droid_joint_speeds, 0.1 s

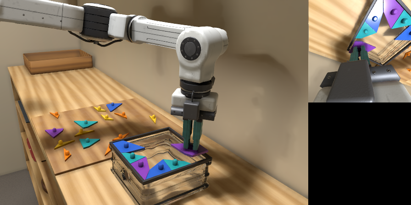R joints -3 79 89 71 -79 -87 71, 791 -337 124, 0 0 -100, -64 76 0, 11. Torso joints 440. Base. Camera 422 -757 440, 49 79 -37, 85 -52 2

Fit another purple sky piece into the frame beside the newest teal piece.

[0.01, -0.04, 0.02, -0.03, 0.04, 0.04, 0.02, 1.00, 0.000, 0.000, 0.000, 0.00]
